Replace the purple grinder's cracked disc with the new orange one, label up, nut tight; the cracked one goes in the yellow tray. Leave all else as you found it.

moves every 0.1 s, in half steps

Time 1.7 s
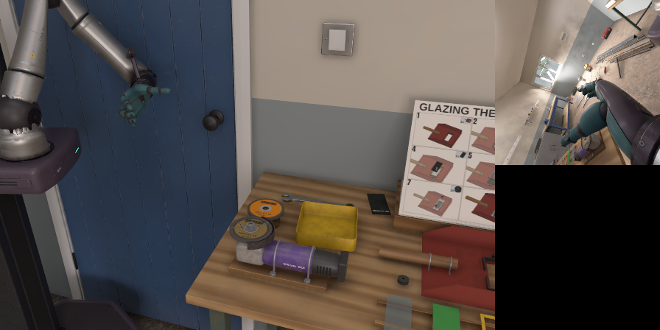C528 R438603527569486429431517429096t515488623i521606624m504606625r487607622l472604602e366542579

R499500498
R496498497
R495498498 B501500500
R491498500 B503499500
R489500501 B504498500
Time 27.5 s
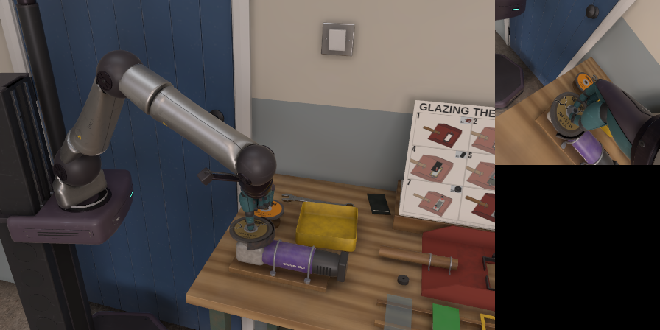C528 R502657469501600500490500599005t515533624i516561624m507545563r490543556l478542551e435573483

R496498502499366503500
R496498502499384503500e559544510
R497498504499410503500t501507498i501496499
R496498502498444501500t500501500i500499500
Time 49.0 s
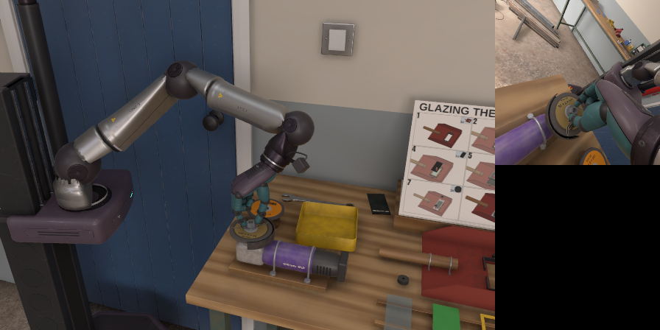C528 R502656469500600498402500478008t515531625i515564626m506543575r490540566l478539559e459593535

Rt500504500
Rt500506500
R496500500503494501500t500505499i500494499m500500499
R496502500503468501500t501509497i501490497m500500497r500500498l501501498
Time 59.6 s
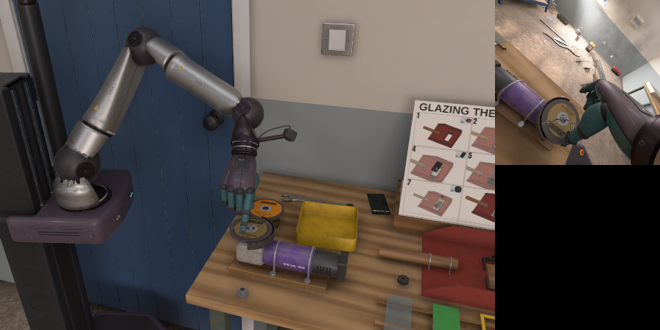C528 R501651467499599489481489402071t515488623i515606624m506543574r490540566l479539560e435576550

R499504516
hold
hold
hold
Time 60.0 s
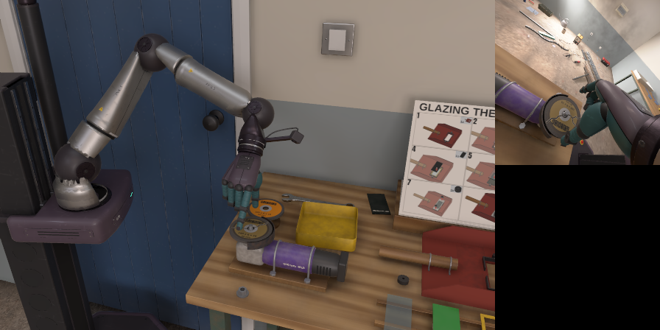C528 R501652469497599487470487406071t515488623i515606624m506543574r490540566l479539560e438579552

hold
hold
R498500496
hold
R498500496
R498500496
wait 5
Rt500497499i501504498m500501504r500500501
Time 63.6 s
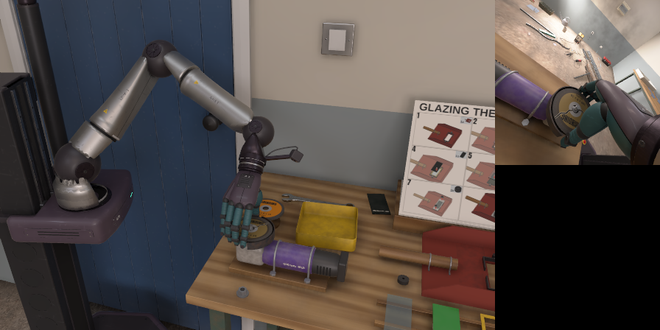C528 R501663469496599487470487405096t515487622i521600626m504595625r488592622l472596606e443584553

Rt502552501i499470501m500492500
Ri499470501m500490500
Rt503545500i498468501m501488500
Ri498467501m501487500
Rt503543500
hold
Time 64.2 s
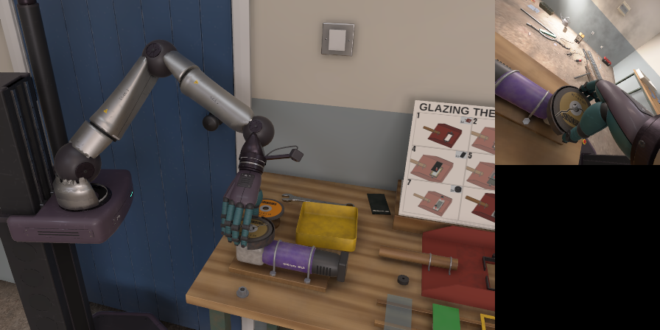C528 R501663469496599488470487405090t514493624i521600625m504596626r488594621l472595607e443584553

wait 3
R495488496
R497476495
R498458496
R505446502502496499500
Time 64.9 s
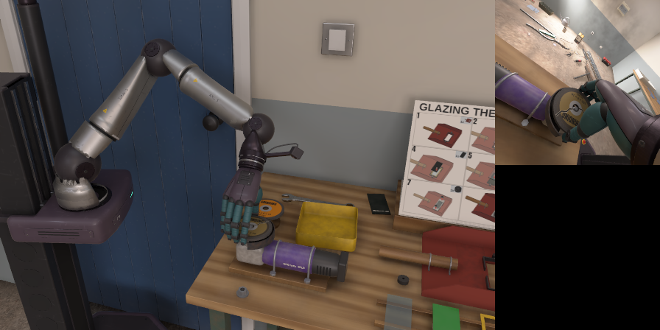C528 R501660469496599488470487405089t514494624i521601625m504596626r488594621l472595607e442583553

R535452520506480499500
R568464539511464499500
R594480555513450500500
R606492562515444499500
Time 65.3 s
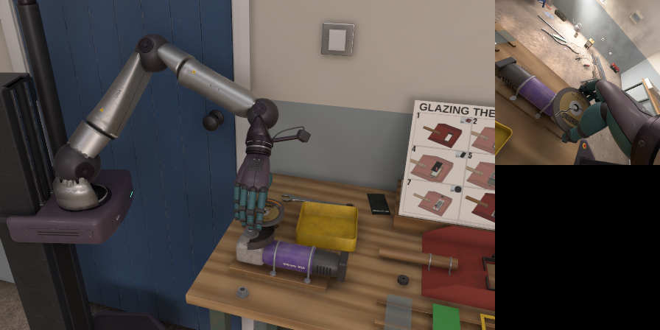C528 R510654474498600492486492401089t514494624i521601625m504596626r488594621l472595607e439579550

R610496565513442500500
R613498566513440503500
R614498567507440510500
R615498569499440516500t503542500i498466501
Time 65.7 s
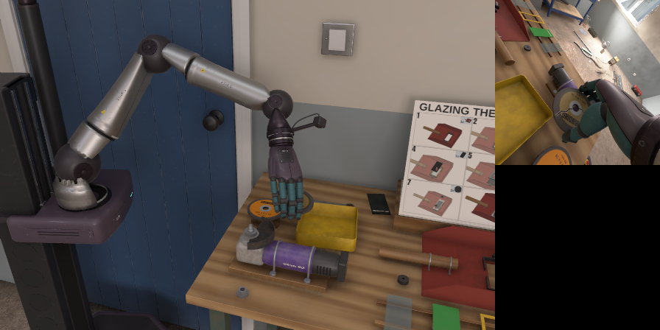C528 R529654486497600498519499402089t514494624i521601625m504596626r488594621l472595607e442579546

R615500571493440522500
R613508570490442521500
R597534562492450520500
R577560548494460514500
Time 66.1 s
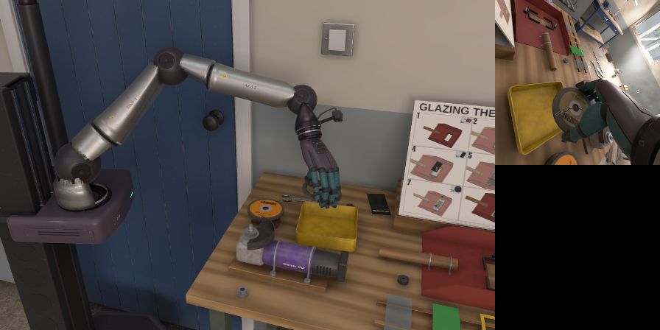C528 R547655497486599491550499414089t515494624i521601625m504596626r488594621l472595607e452587543

R546578528496474509500
R523576513
R506554503
hold
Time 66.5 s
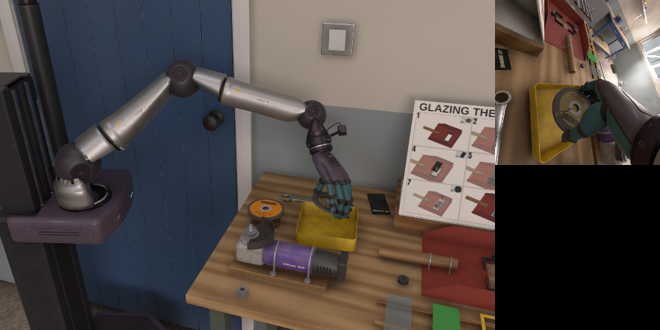C528 R553667501483598487560500420089t515494624i521601625m504596626r488594621l472595607e458595544

hold
hold
Rt501541501i498465501m502488500
hold
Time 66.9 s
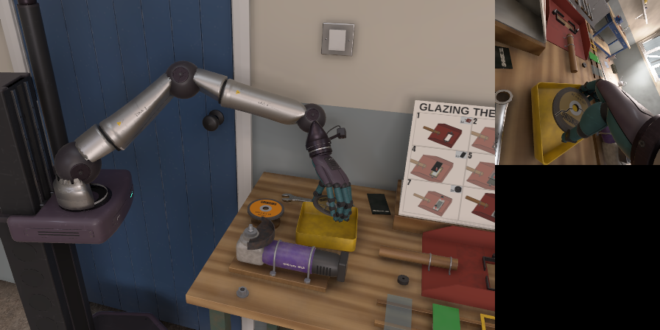C528 R553669501484598488560500420089t515494624i521600625m504596626r488594621l472595607e458595544

R496510497
R495532496500498500500
R496552497
R496562497
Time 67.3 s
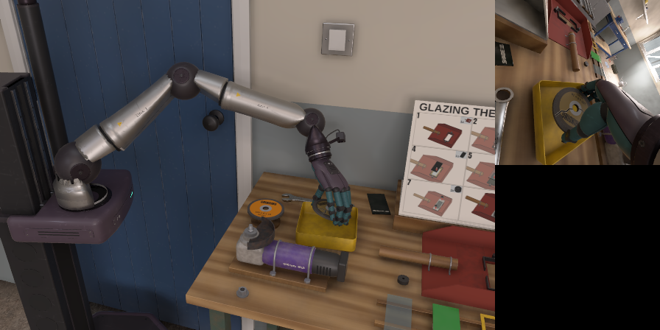C528 R553673501484598487560500420090t515493624i521600625m504596626r488594621l472595607e459597544

R497556499
R496546497
R499530498t500521503i499483503m501494500
Rt500501500i500499500m500499500
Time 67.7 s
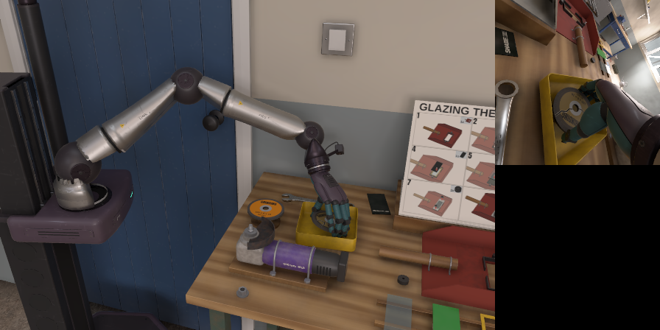C528 R553681501484598487561500421091t515493624i521601625m504596626r488594621l472595607e460600545

Rt500498500i500502500m500502500r500502500l500502499
Rt500497499i500503500m500504500r500505500l500504498
R497498499t500494498i500508497m500512498r500515498l500511494
Rm500512498l501509495
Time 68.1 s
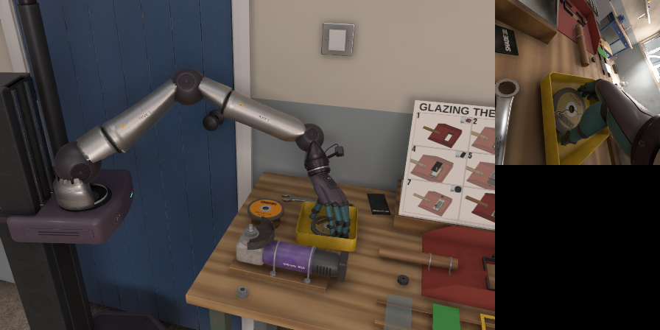C528 R553682501484598487561500420096t515488623i521607624m504602626r488601621l472601604e460601545

Rt500496498i500503498m500508498l500507495
Rm500502499
Ri500502499r500501500l499502499
hold
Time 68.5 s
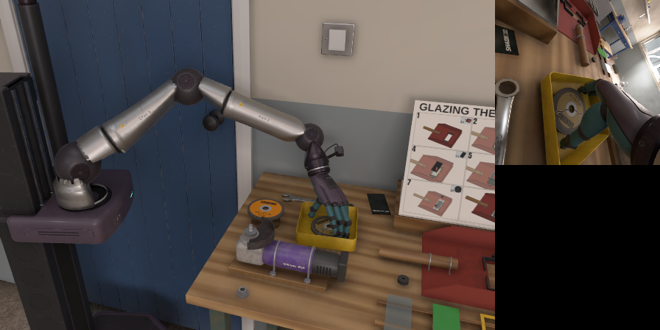C528 R553682501484598487561500420096t515484621i521606624m504609624r488610620l472607600e460601545

hold
R496476497l500499501
R496452497
R499428498
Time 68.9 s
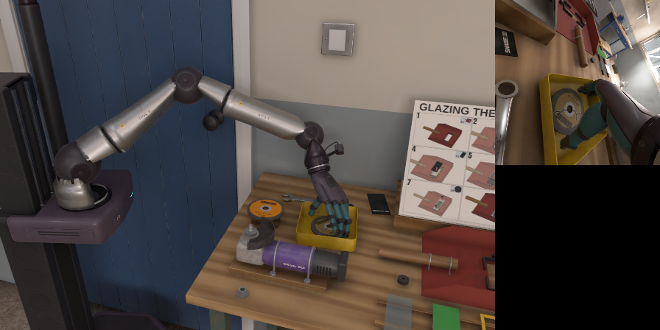C528 R553681501484598487561500420096t515484621i521605625m504609624r488610620l472608600e460599545

R493418499502502499500t500495498i500510495m500506497r500505497l500505496
R472418503500514496500t501491495i500510494m500510494r500509494l500508494
R444426509498530492500t500491495i500513492
R412450516495548487500t498495497r500505497
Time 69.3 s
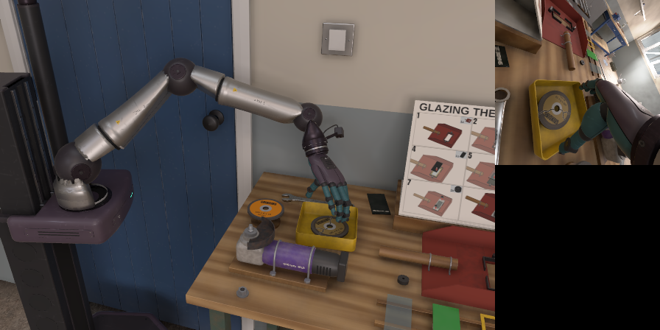C528 R550667501485598488555499417096t516476617i521614620m504618619r487618615l472614596e455593546

R388474524494562483500t499498499l500503497
R376490526493570481500t500500499
R372496526493572481500e434492577
R369498525493574481500
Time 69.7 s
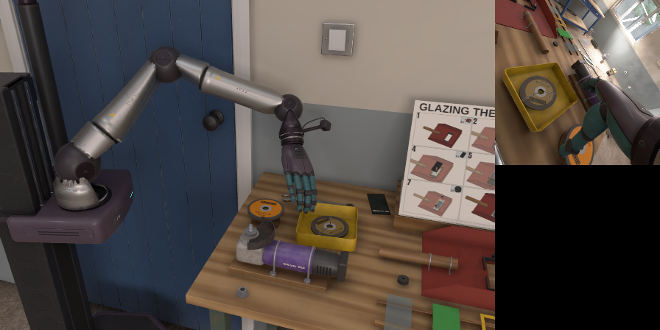C528 R531663506491599489521491403096t515475615i521619616m504619618r487620614l472614595e444588557

R373502525493572481500
R394510521494560483500
R422518515496544488500
R454516508497526495500
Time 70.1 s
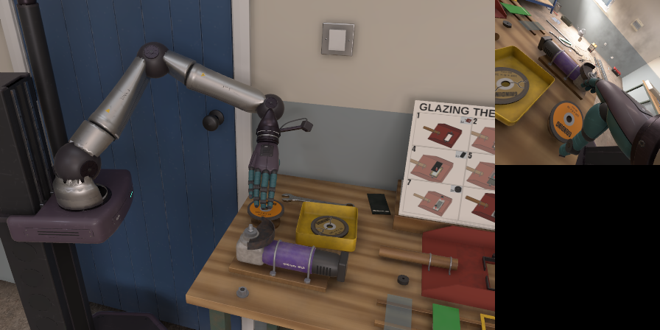C528 R515664509497599488488488401096t515475615i521619616m504619618r487620614l472614595e435588566

R477510503
hold
hold
R496500497500500500500
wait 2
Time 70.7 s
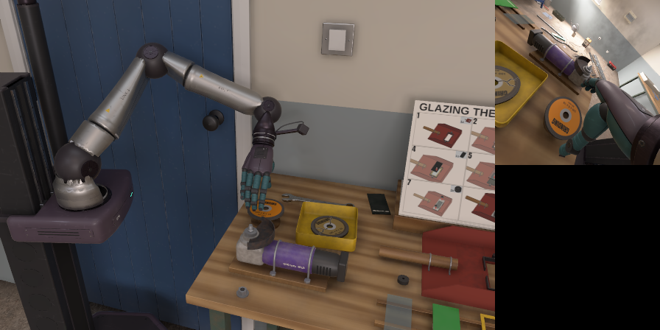C528 R511666510498599487480487403096t515475615i521619616m504619618r487620614l472614595e435589568

R497522499t500501501i500499501m500499501r500499501l500501499
R497544499
R497560499m500499500r500499500
R496558497
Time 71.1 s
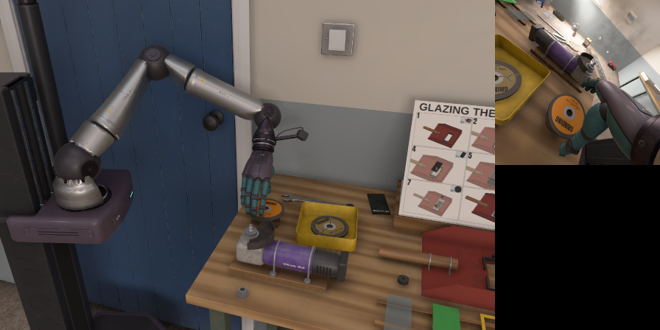C528 R511671510497599487480487403096t515476616i521618617m504618618r488619615l473614595e436591569

R496540497
hold
hold
Rt500502502i500493505m500495504r500495504l499494504
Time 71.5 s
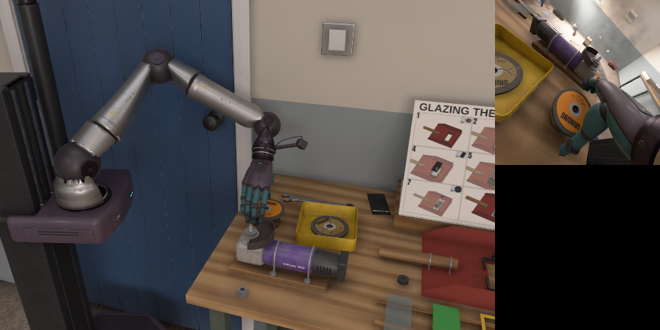C528 R510677510498599487480487403096t515476616i521618617m504618618r488619614l473614595e437593569

Rt500512507i500487508m500489507r500489507l499489508
Ri500485507m500488506r500488507l500485509
Rt500509504i500483504m500487503r500488504l500490506
Rt500502501i500487501m500488501r500488501l500492504
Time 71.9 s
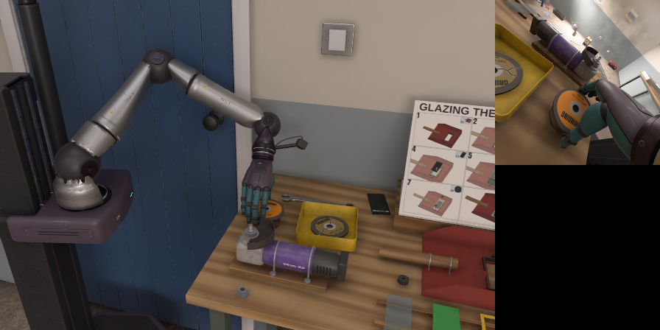C528 R510677510498599487480487403096t515486622i521602625m504605625r488606622l472598606e437593569

Ri500502499m500487500r500488500l500493503
Rt501510503i500498501m500498501r500494500l500499500
Rt501530506i500487503m500497501l500502499
Rt501546503i500475502m500492500
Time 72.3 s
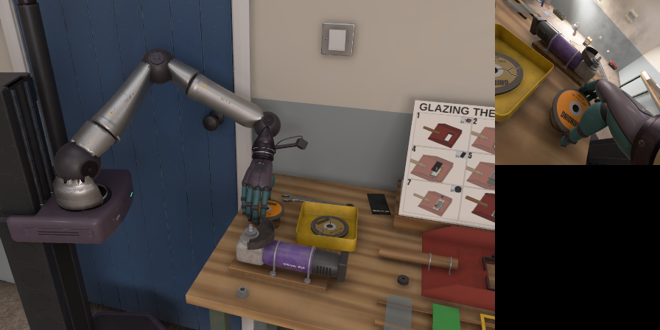C528 R511677510498599487480487403094t515490624i521601625m504597626r488595622l472594607e437593569

Rt502549501i499471502m500487500
Rt502547500i499467501m501482498r500498500l500499500
Rt502546499i498464500r500496500l500497501
hold
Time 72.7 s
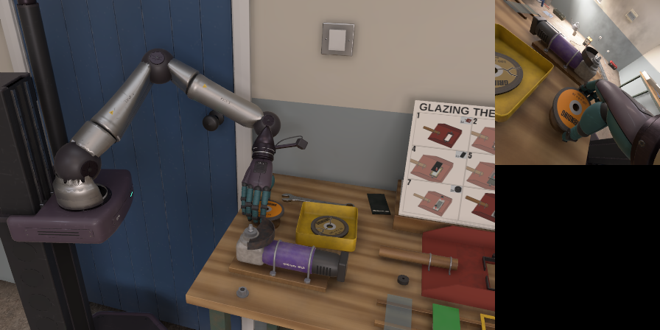C528 R510677510498599487480487403089t514495625i522601625m504596625r488594622l472594607e437593569

hold
Rt503547499m501483499r500493500
hold
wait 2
R499484498m501483499r501497500
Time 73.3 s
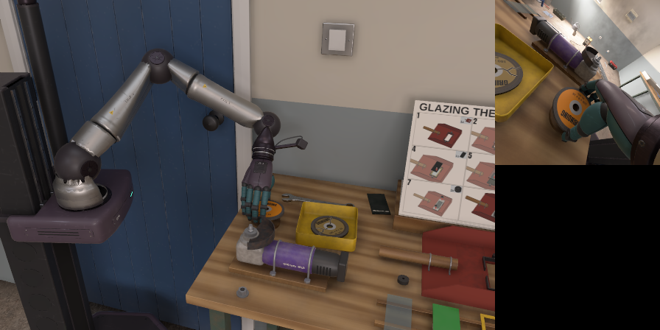C528 R510677510498599487480487403088t515495625i521600624m504596625r487590622l472593608e437593569

R499464498
R497432499
R495408496t501547499i498465500
R494390485
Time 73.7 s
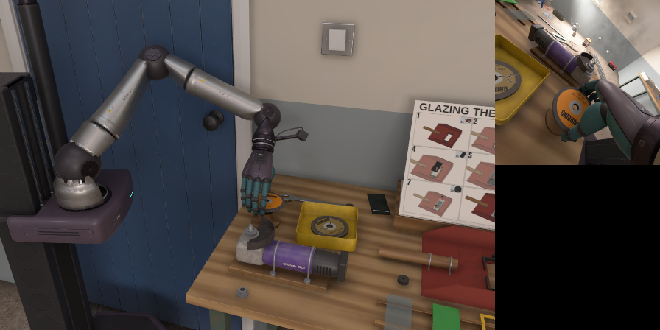C528 R511668510498599487480487403088t516495625i521600624m504595625r487591622l472593608e435589568

R491390464500502500500
R482420430502506499500t500546500r501496500
R475454398502508499500
R468484377502510499500
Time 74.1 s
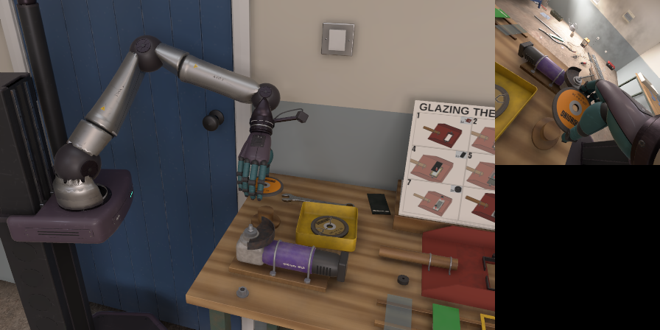C528 R508654501498599488477488403089t515493624i521599625m504595625r487590622l472593608e432582563

R468494368502510499500r501498500
R465498367502510499500
R466500369502508499500
R470510389502508499500
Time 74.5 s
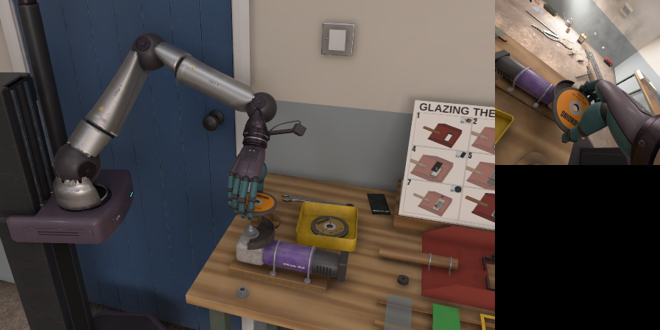C528 R503653480497599489472489405089t515493624i521599625m504595625r487591621l472593608e436579555

R477518417
R487518453
hold
R496502493
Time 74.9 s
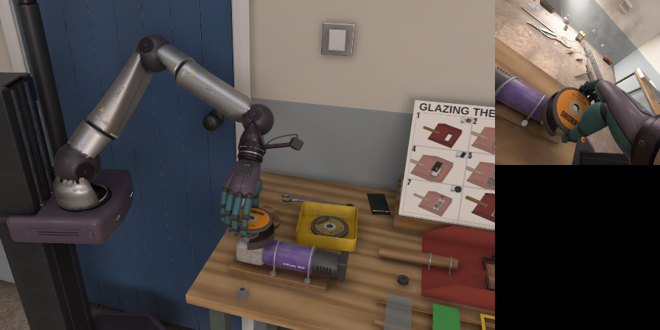C528 R501656469497599490470490405089t515493624i521599625m504595625r487591621l472593608e440580551

hold
hold
R498508501503500496500
R496518502503500494500
R496524502
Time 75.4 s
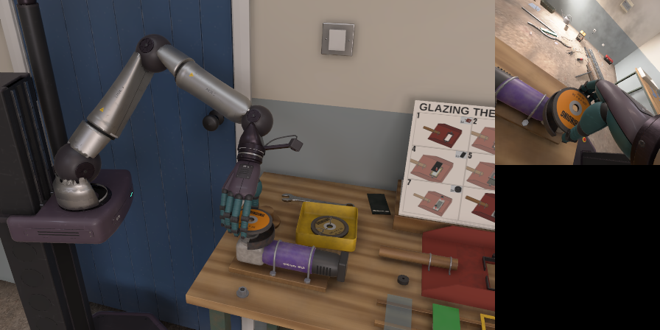C528 R501657469499600491470491405089t515493624i521599625m504595625r487591621l472593608e439580551

R496522502t500546500r501497500
R500520500
R499518498
R499518498
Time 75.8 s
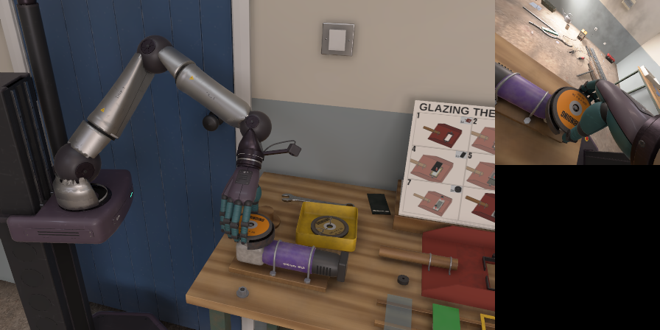C528 R501661470500600491470492405089t514493624i521599625m504595625r487591621l472593608e440581551

R497516499
R497510499
R497506499t501534502i498474501m501488499l500499501
Rt500511502i499491501m500496500r500499500l500500501
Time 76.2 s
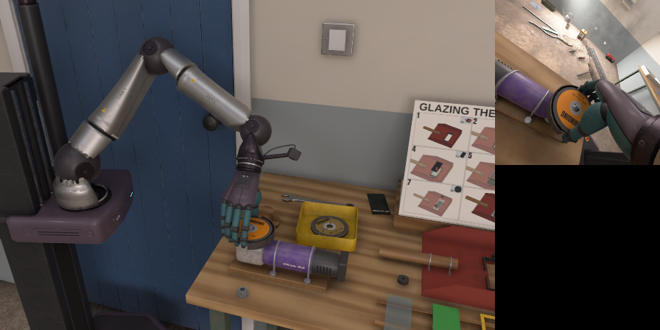C528 R501663470500600491470492405089t514493624i521599625m504595625r487591621l472593608e441581552

Rt500499499i500501500m500501500r500501500l500501500
R497500499t500497498i500503500m500503500r500504500l500503499
Rt500495497i500501501m500505500r500505500l500506497
Rt500486493i500516493m500521494r500524495l500517490
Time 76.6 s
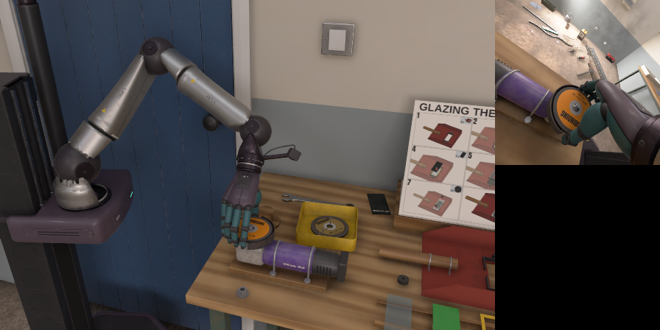C528 R501664470500600491470492405096t514490622i522603624m503598625r487594622l472595607e441581552

Rt500486494i499517492m500518495r500520496l501516490
Rt501493497i499512494m501511496r500515495l500513492
Rt503500500i500501499
Ri500497502l499504497
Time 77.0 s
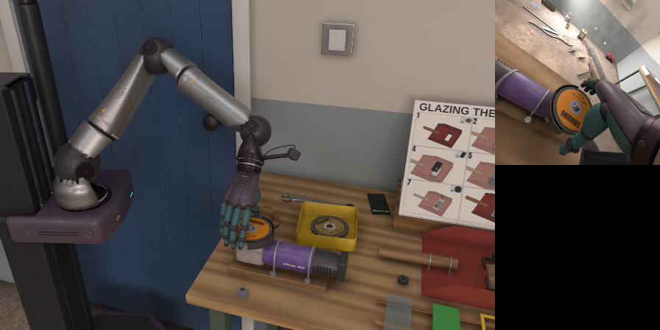C528 R501664470500600491470492405096t515478617i521618617m504616620r487615616l473610598e441581552

Rt502501500i500497501l499503498
Ri500498501
Rt498499500
Rt499499500
Rt498500500
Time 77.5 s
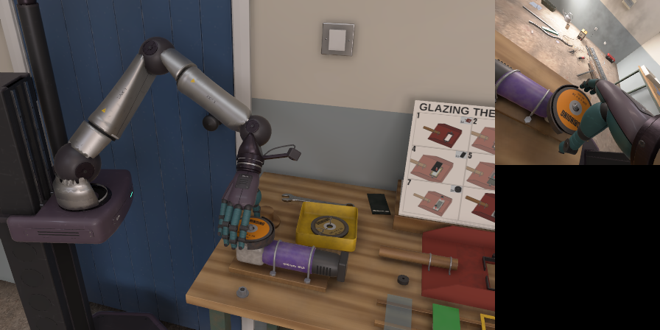C528 R501664470500600491470492405096t516479618i521615619m504615620r487616616l472613596e441581552

R499486498t499500500
R497464499
R497442499
R497432499
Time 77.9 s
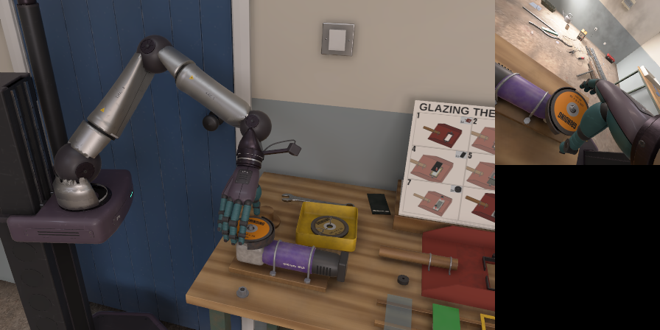C528 R501659470500600491470492405096t515479618i521615619m504615620r487616616l472613596e439580551

R498440496
R498462496
hold
hold
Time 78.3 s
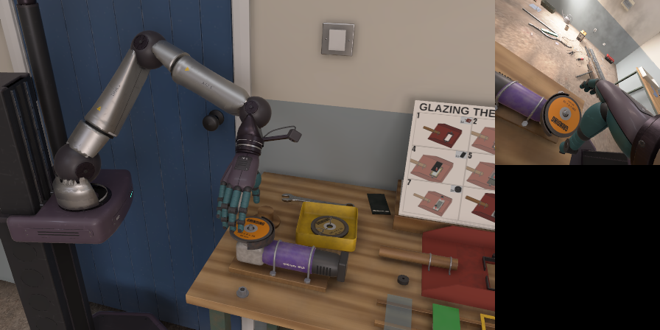C528 R501652470500600491470492405096t515479618i521615619m504615620r487616616l472613596e437577550

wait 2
Rt500501501i499499501m500493501r500498501
Rt500503503i497496503m499468499r500482503l501492505
Rt500507504i495493504m500442481r501443493l503460510
Rt500508504i495492504m502441460r502430462l506433491
